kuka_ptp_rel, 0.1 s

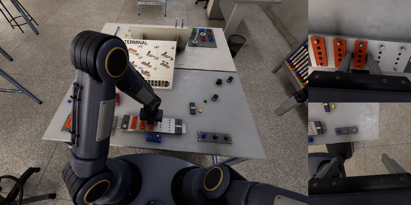R joints 27 -16 7 96 -17 92 -23, 268 -395 395, 0 0 -100, 0 -100 0, 110. L joints -35 48 -14 118 -19 24 44, 358 51 39, -1 0 -100, 0 -100 0, 40. Torso joints 555. Base. Head 6 57. Camera 42 5 736, 55 5 -84, 10 -100 0

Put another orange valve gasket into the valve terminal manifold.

L: PTP_REL {A1 0.52, A2 -1.86, A3 -0.14, A4 0.78, A5 -0.22, A6 0.86, A7 -0.80}
